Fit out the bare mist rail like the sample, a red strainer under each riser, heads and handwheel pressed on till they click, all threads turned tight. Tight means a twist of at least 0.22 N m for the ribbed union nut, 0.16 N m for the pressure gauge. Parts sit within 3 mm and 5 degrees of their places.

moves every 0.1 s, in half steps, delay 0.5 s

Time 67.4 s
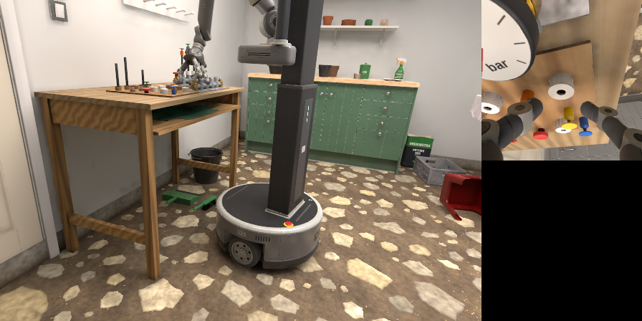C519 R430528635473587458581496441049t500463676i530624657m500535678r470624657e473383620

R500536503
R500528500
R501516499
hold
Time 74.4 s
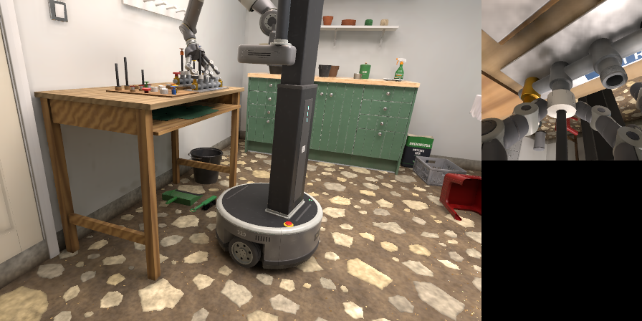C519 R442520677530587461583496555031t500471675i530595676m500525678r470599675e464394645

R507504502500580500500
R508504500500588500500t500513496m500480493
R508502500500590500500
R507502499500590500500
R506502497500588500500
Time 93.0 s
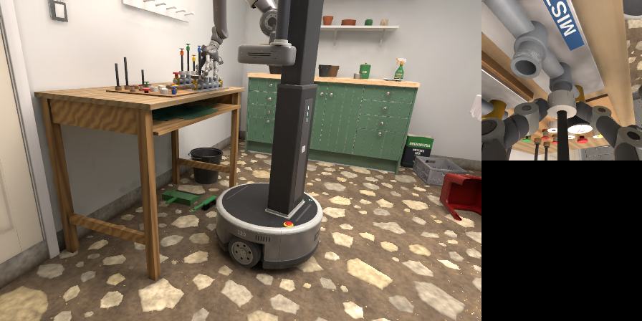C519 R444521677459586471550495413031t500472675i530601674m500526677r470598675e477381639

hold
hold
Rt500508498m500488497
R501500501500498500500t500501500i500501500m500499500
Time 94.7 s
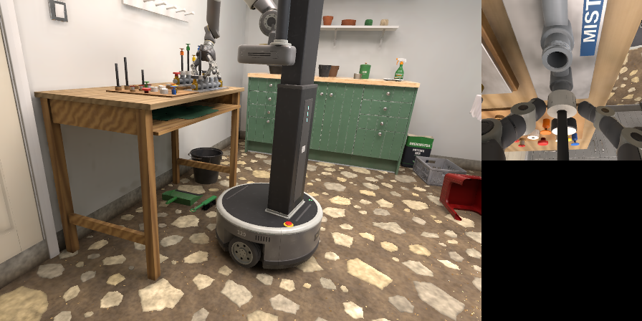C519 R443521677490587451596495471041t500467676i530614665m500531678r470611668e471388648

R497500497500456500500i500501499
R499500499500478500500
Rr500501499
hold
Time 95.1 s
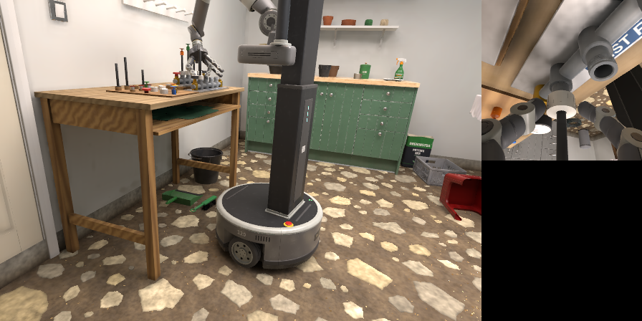C519 R442521677522587455593496537042t500467676i530624658m500532678r470624658e466393649

R500500500500500500500
Rt500504500m500496500
Rm500495500
R500500500500502500500t500505500m500495500
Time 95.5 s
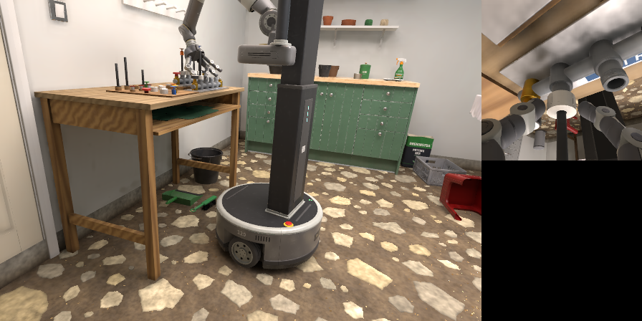C519 R442521677531586461583496556042t500467676i530625657m500532678r470623658e465394647

Rt500502500m500496499r500501499
R501498501500504500500t500507498i500496504m500487496r500499501
R503498500500520500500t500514495i500493506m500477491r500495504
R503500500500538500500t500518493i500493506m500473489r500492507
R504500502500560500500t500517494i500492506m500474490r500491507
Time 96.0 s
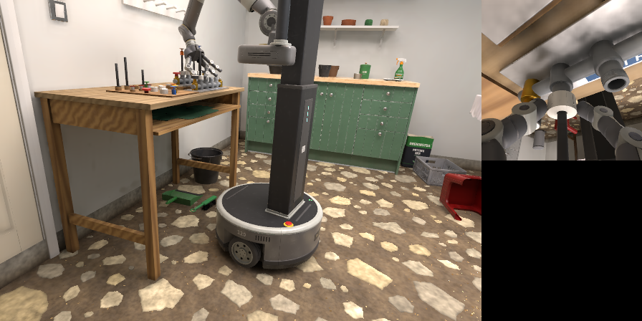C519 R442521677531586460583496555035t500470676i530625657m500528678r470623658e465394647

R506498503500578500500t500517494i500492506m500473490r500492506e515484505
R508498503500588500500t500517494i500492506r500492506
R508498500500588500500t500518494i500492505m500472489r500492505
R508498500500586500500i500492505
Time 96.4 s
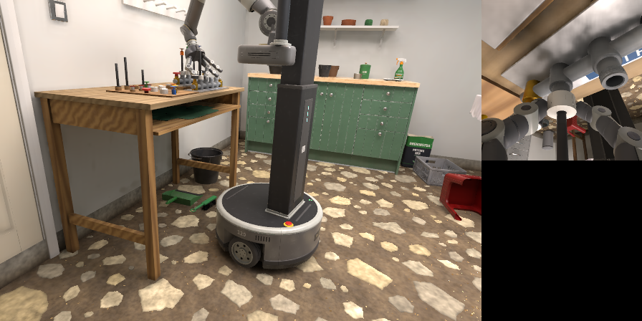C519 R442522677525586456591495542031t500472675i530619662m500526677r470619662e466394648

R507498499500586500500i500492505r500498501
R507498496500588500500i500492504m500473490r500496502
R507498496500586500500t500517495i500494503r500495503
R506498495500584500500
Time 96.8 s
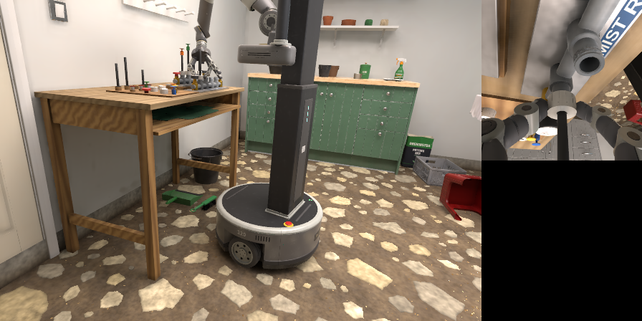C519 R443522677494586450598495479030t500472675i530610669m500526677r470609670e470389649

R505498493501582499500i500495502m500474490r500496502
R503498494501566499500
R503498497500546500500t500515495m500477491
R501498499500524500500t500514495i500498501m500478492r500498501
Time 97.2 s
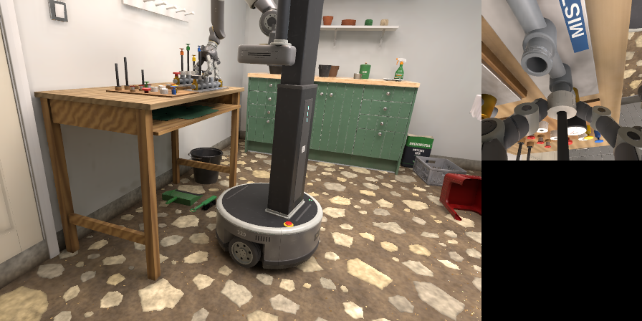C519 R444522677464586464563495423030t500472675i530600674m500526677r470603673e475383643

Rt500513496m500480493
Rr500498501
Rt500512496m500481493
Rt500509497m500486495
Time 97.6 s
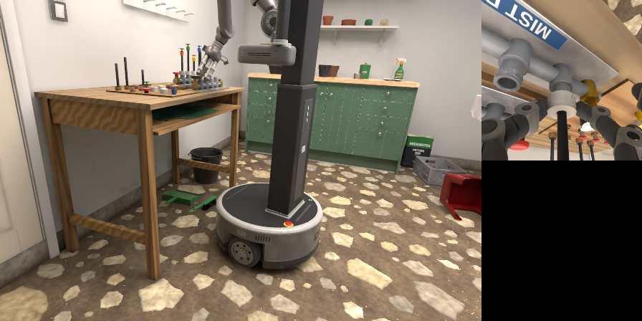C519 R444522676451586487517495402031t500472675i530596676m500526677r470599675e480378633

Rt500503499m500495499r500501500
R501500501500496500500t500499500m500501500
R500500503500480500500t500498500m500502500
R498500504500458500500t500497500m500503500
R496500504500434500500t500497500r500499500
R494500505500418500500m500502500
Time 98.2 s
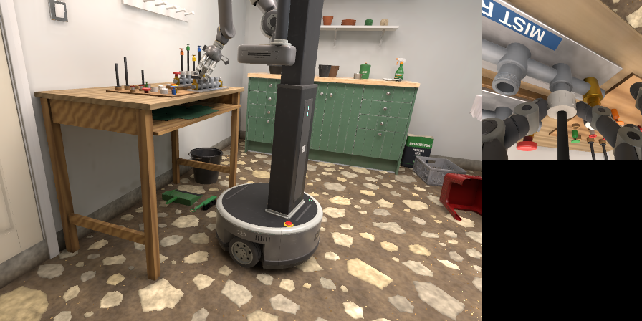C519 R444522676451587489514495401032t500471675i530594676m500526678r470598676e480378632

R494500505500412500500i500502499r500502499e473532544
R494500505500412500500t500499500i500515492m500501500r500514491e472534537
R493500504499412501500t500499500i500517491m500501500r500520487e473532533
R491500503499412501500i500516490r500519487
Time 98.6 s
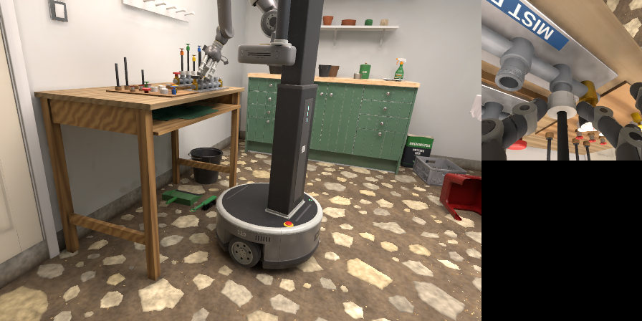C519 R444521677457587475542495409038t500468676i530594676m500530678r470598676e478380638

R493500501499412499500i500516489r500514490
R493500498499414499500i500513490r500508493
R493500498500414500500i500510492
R494500497500418500500r500503498
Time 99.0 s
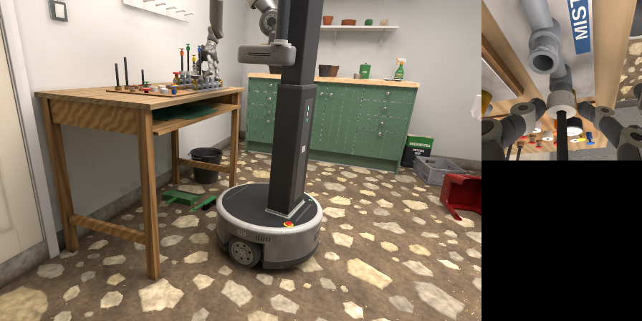C519 R444521677481587453590496456041t500467676i530606671m500531678r470609669e472387647

R494500497500434500500i500505496
R496502496500454500500
R499500499500476500500i500503497
hold
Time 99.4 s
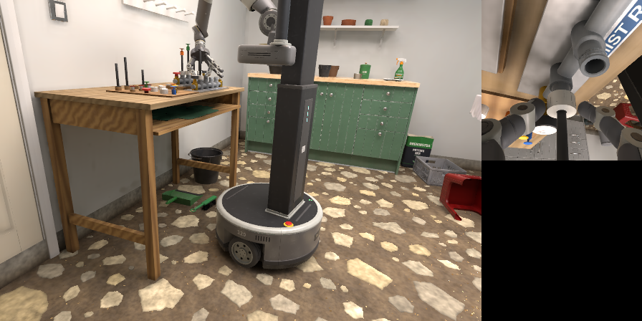C519 R443521677515586452597495522042t500467676i530621660m500531678r470622659e467393649

hold
hold
Rt500504500m500495500
R500500500500502500500
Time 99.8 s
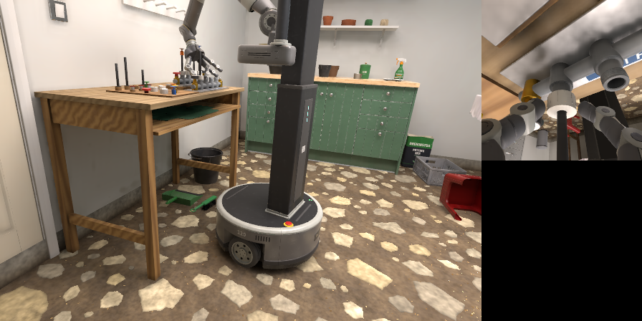C519 R442522677532586461583495556042t500467676i530625657m500531678r470624657e465395647

Rt500504500m500495500
R500500500500506500500t500501500i500499501m500497499
R501500501500520500500t500508498i500495504m500487496r500496504
R504500502500538500500t500515495i500493506m500476491r500493506
R506500500500560500500t500519494i500493506m500471489r500493506
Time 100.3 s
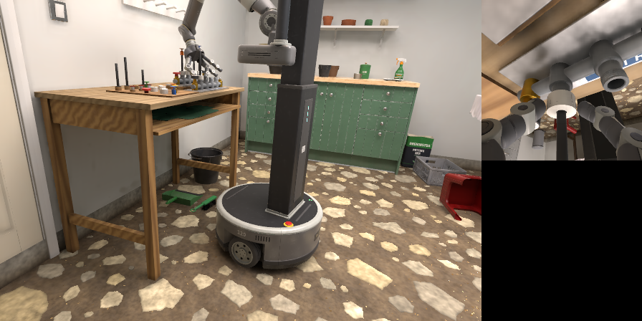C519 R442521677531586460583495556036t500469676i530625657m500528678r470624657e465395647

R507500502500578500500t500518494i500492506m500473489r500492506
R507498502500586500500i500492506m500473490r500492506
R508498500500588500500t500516495i500492506m500475491r500492506
R507498499500588500500t500515495i500492505m500476491r500492505
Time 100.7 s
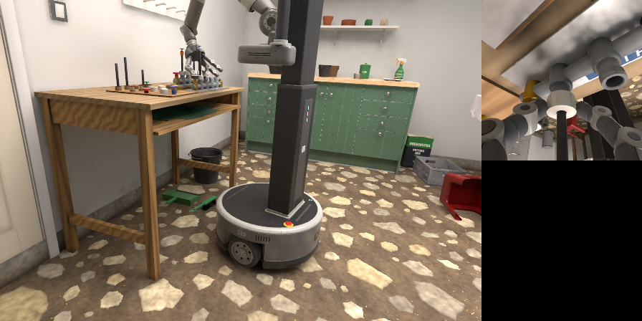C519 R443522677525586456591495542032t500471675i530621660m500526678r470622660e466394648

R509498497500588500500i500492505r500492505
R507498496501588501500t500514496i500492505m500477492r500493504
R506498495503586500500i500492505m500478492r500492504
R506498495500586500500
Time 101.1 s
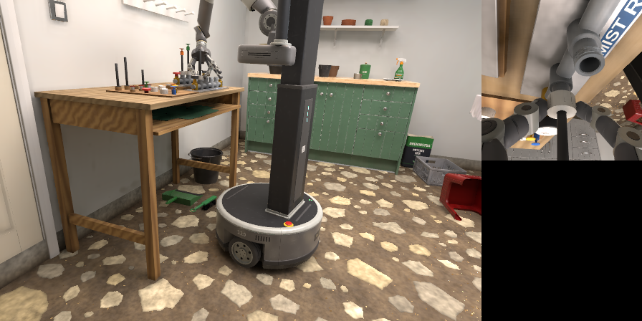C519 R443522677494586450598495480031t500472675i530612667m500526678r470612667e470389649

R503500494500582500500t500514496r500494503e518476445
R503498494500566500500t500513496i500499500m500479493r500494503
R502498496500546500500m500480493
R501500499500524500500i500499500
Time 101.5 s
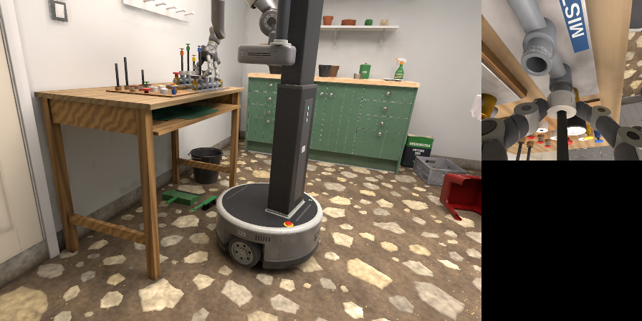C519 R444522677464586465563495423031t500471675i530602673m500526678r470603673e476382643

Rt500512496i500497501m500481494
Rm500482494
Rt500511496i500497501
Rt500508498m500487496
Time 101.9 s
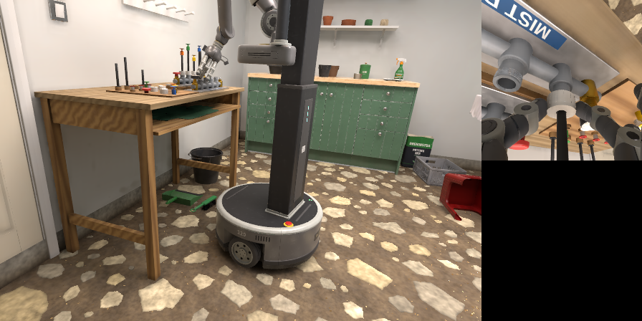C519 R444522676451586487517495402031t500471676i530599675m500526678r470596676e480378633

Rt500503499i500501500m500495499
R500498500500496500500t500499500m500501500
R500500503500480500500t500498500m500502500
R498500504500460500500t500497500m500503500
R497500506500436500500t500497500m500503500
R494500505500420500500
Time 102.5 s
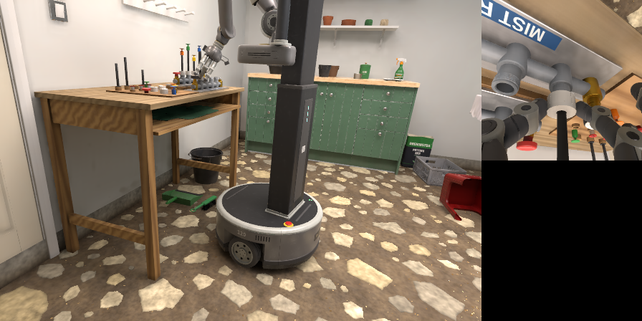C519 R444522676451586489514495401032t500471676i530595676m500526678r470595677e480378632

R494500505500412500500i500510494m500502500r500511494
R494500505500412500500i500516490r500517491
R493500504499412499500i500520487r500517490
R491500503499412499500i500516489m500501500r500516489
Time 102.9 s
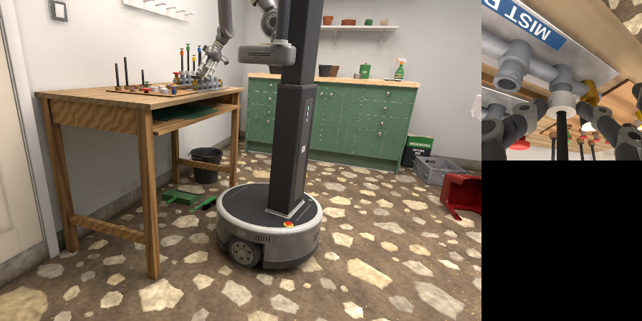C519 R444522676454586479535495406037t500468676i530597676m500529678r470595677e478380638

R493500501500412500500i500511492r500513490
R494500500500414500500i500508494r500511491
R493500498500414500500
R493502498500418500500
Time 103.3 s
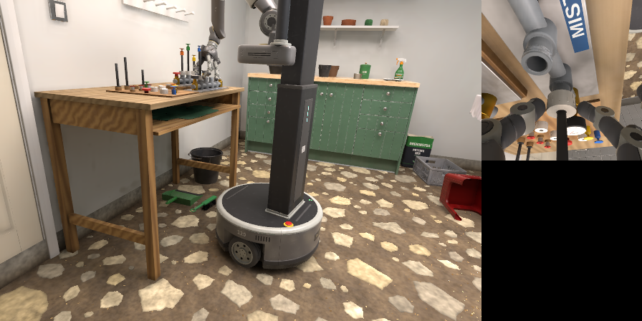C519 R444522677477587455585496448041t500466676i530608669m500531678r470607670e473386648

R494502497500434500500r500502499
R497500497500454500500
R499500499500476500500
R500500500
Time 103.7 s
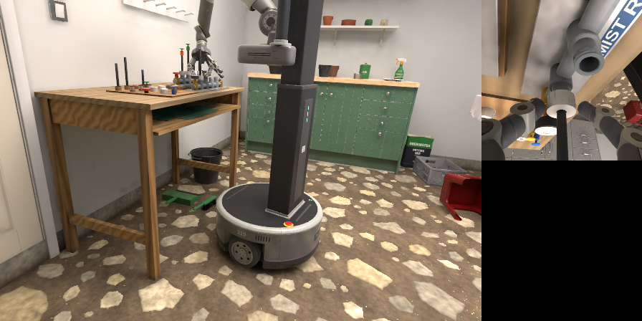C519 R443521677511587451599495513042t500466676i530623658m500532678r470622659e468392650

hold
hold
Rt500504500m500495500
R500500500501502499500t500505500m500494500
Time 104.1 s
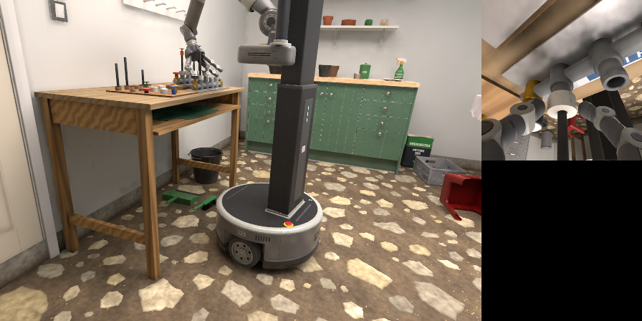C519 R442522677531587460583496555042t500466676i530624657m500532678r470625657e465394648

hold
R500500500500504500500m500496499
R501500501500520500500t500508497i500498502m500486495r500497503
R504500502500538500500t500515495i500494505m500476491r500493506
R506500503499560501500t500516494i500491508m500474490r500493506
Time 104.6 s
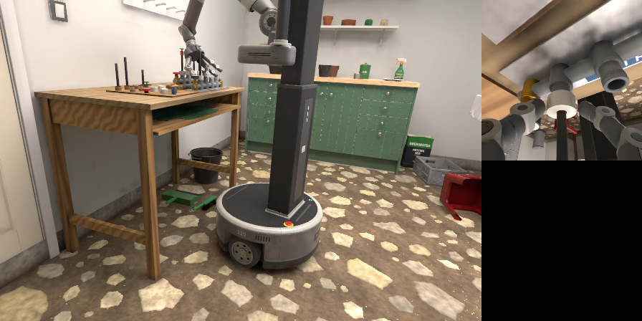C519 R442522677531587461583495556039t500468676i530624657m500530678r470625657e465394647

R507498502499580501500t500517495i500492507m500473490r500492506
R507498502500588500500i500492506r500492506
R508498500500588500500t500517495i500492505r500492506
R507498499500586500500t500516495m500474490r500492505e522472482
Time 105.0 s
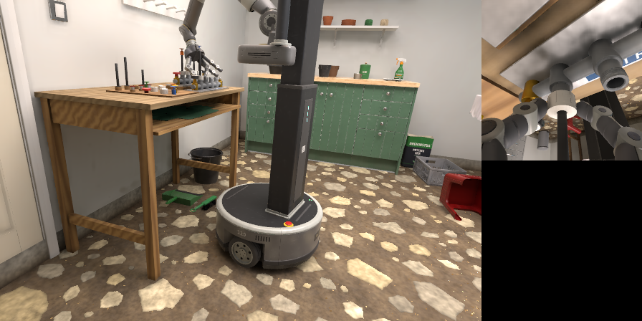C519 R442522677527587458588495546033t500471676i530623658m500527678r470623658e466394648

R507498499500586500500t500515495i500499501m500475491r500492505
R507498496500588500500m500476491r500493504
R506498495500588500500t500514496m500477492r500492504
R506498495500586500500
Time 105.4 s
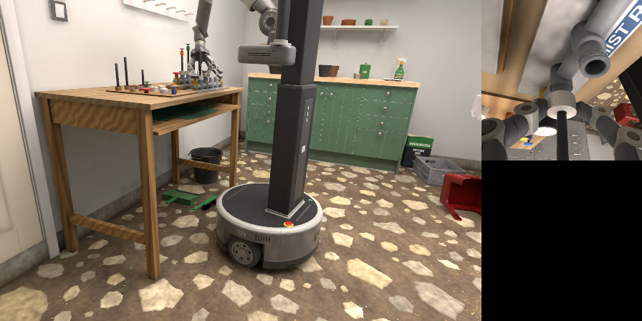C519 R443522677498586450599495488031t500472675i530612668m500526678r470614666e471389650

R503498494501582499500t500513496m500478492r500494503
R503498494501566499500r500494503
R503498497501546501500m500479493
R501500499501522501500t500513496
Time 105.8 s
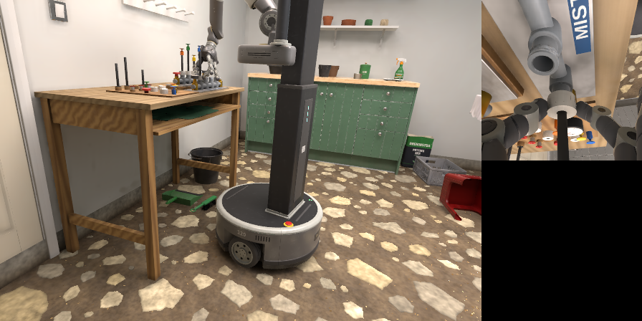C519 R444522677467586462569495428031t500471675i530606672m500526678r470605672e476383643

R500498500500506500500
R500498500t500512496m500480493
hold
Rt500509497m500485495
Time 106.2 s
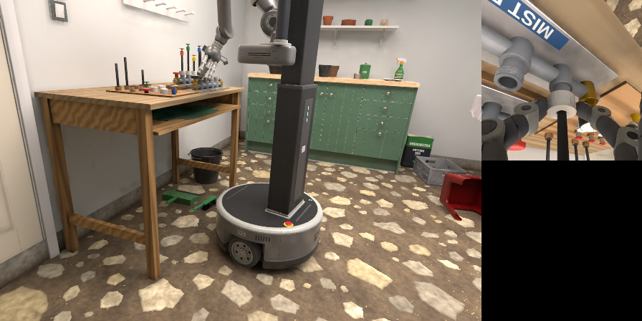C519 R444522676452587486520495402032t500471675i530607671m500526678r470597676e480378634

Rt500503499i500501500m500495499
R500498500500496500500t500499500m500501500
R500498503500482500500t500498500m500502500
R498500504500462500500t500497500m500503500
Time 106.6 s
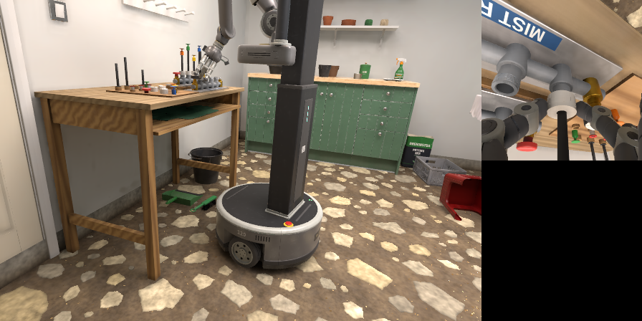C519 R444522676451586489514495401032t500471675i530607671m500526678r470595676e481377633

R497500506500438500500t500497500i500499501m500503500
R496500504500420500500t500498500i500500501
R495500507500412500500i500507495m500502500r500514493
R494500505500412500500t500499500i500512491r500517491
R493500504499414499500r500521487
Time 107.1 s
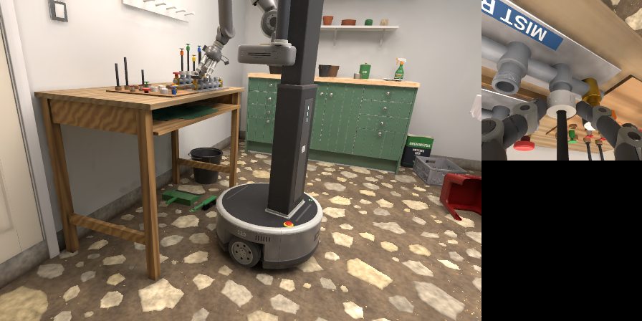C519 R444522676452586484524495403036t500469676i530607671m500528678r470595676e480378636

R494500503499414499500i500507494r500517488
R493502501500412500500i500505496r500510492
R492502500500412500500i500505496r500507494
R493500498499414499500i500506495r500505496
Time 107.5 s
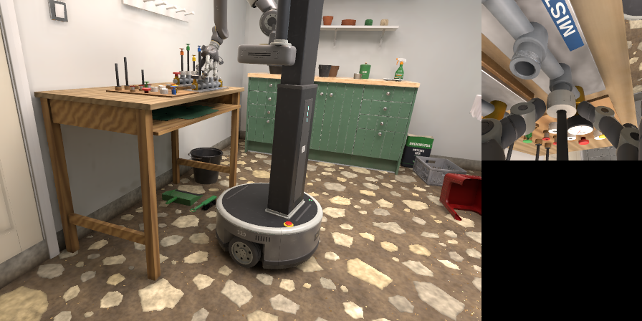C519 R444522677470587460575496434041t500467676i530609670m500531678r470602673e475384646

R494500497500418500500i500505496
R494500497500436500500i500505496
R496500496500456500500
R499500499500476500500i500503497
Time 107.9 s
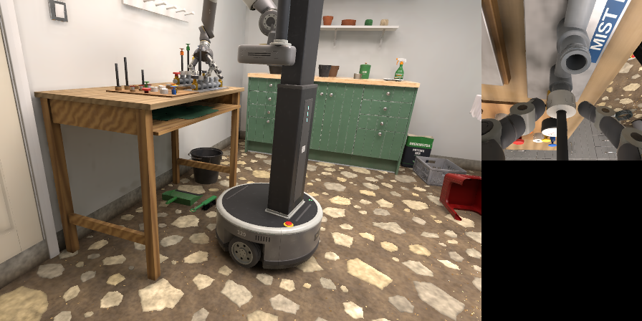C519 R443522677502587450600495496042t500466676i530616664m500532678r470619662e469391650

hold
Ri500503497
Ri500504496
Rt500504500i500503497m500495500
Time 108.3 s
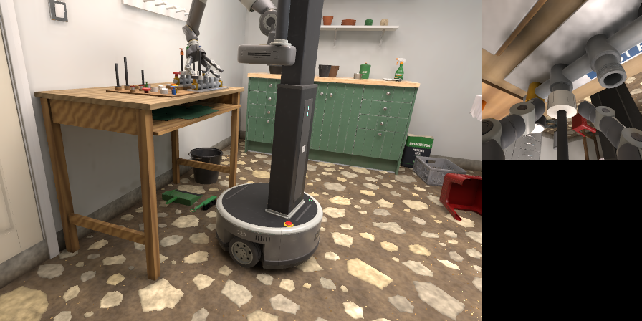C519 R442522677528587459587495549042t500466676i530622659m500532678r470624657e466394648

Rt500505500m500494500
R500500500500502500500
Rt500501500m500497499
R500500500500504500500t500507498i500501499m500486496r500497503
R503500500500520500500t500514495i500497502m500476491r500493506
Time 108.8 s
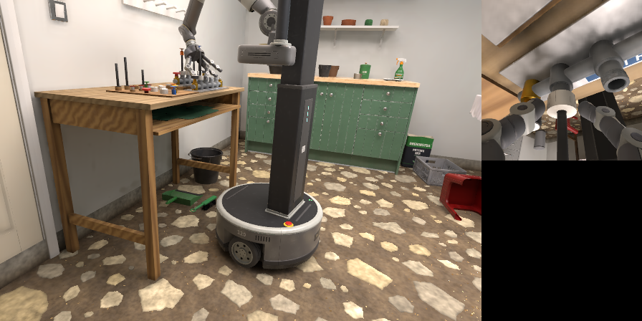C519 R442522677531586461583495555042t500466676i530622660m500532678r470624657e465394648

R504500502500538500500t500517494i500494505m500472489r500493506
R506500503500560500500t500518494i500493505m500472489r500492506
R506498503500578500500t500517495i500495503m500474490r500492506e515484505
R507498502500586500500i500496503r500492506
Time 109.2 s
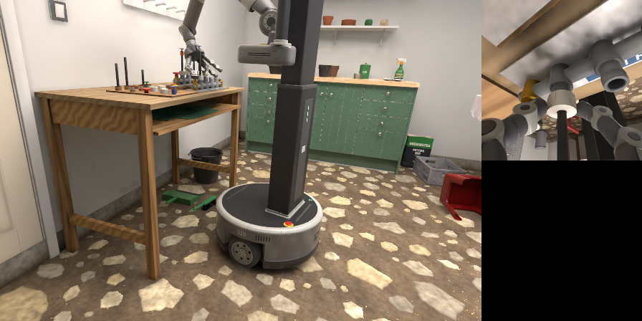C519 R442522677531586460584495554035t500470676i530621660m500528678r470624657e466394648

R508498500500586500500i500493504r500492505
R507498499500586500500t500516495i500493504r500492505
R507498499500586500500i500496502m500475491r500494504
R507500496500586500500t500515495i500495503m500476491r500493504
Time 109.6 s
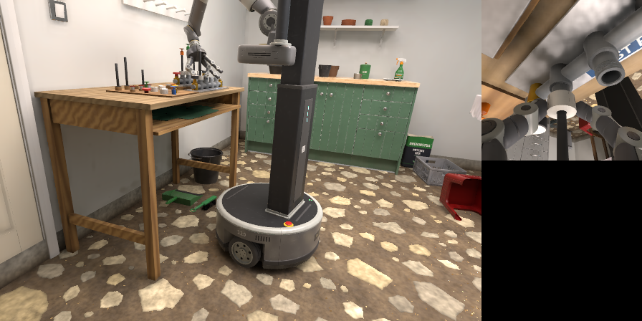C519 R443522677515586452598495521032t500471675i530612667m500526678r470616664e468392650

R507500496500586500500i500494503r500495503
R506498495500584500500i500495503m500477492r500498501
R504498496501582499500i500497501r500498501
R504500496501566499500t500514496i500497501
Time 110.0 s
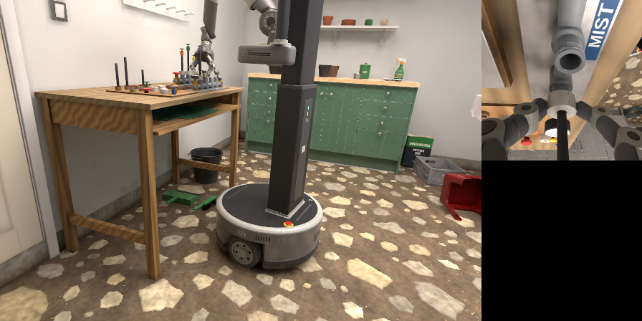C519 R443522677482586453589495456032t500471675i530604672m500526678r470606671e473386647

R503500497500544500500
R501498499500522500500i500497501r500498500
Rm500478492
Rr500498501
